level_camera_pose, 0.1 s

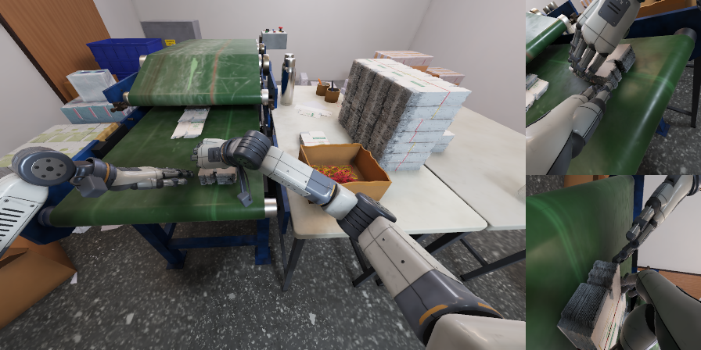R -132 339 413, -4 65 76, -100 0 -5, 96, tips 15 -21 118, 20 110 122, 4 106 125, -13 106 121, -28 103 103. L -261 376 283, 14 99 -7, -52 1 -85, 30, tips 56 -104 74, 27 -144 97, 5 -154 102, -18 -145 97, -40 -123 85. Camera 376, 0 69 72, 100 0 0
R467585353496565576400500495096t500500500i500500500m500500500r500500500l500500500 L435594321514599493448501415030t500500500i500500500m500500500r500500500l500500500

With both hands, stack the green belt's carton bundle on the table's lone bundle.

R468586354497565576400500496096t500506504i501501499m500490501r500494500l500497502 L437594321514599493448501415030r500501501
